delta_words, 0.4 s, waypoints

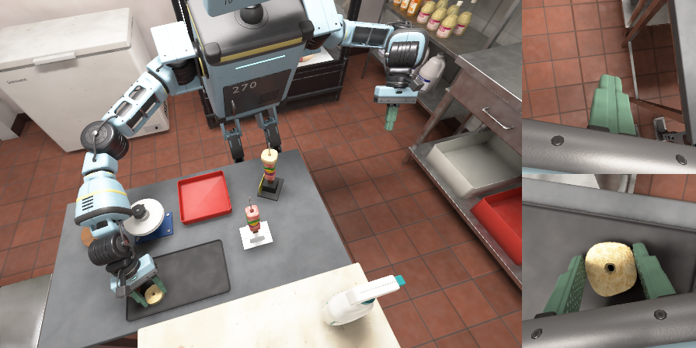R -357 801 144, 29 88 -37, -79 0 -61, 49. L 383 594 599, -3 86 -51, -100 1 8, 0. Base. Camera 824, -4 81 58, 100 5 0

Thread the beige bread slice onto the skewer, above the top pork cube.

R right 7 up 57 away 5 cw 1 close 1 L right 0 open 1 B500500500
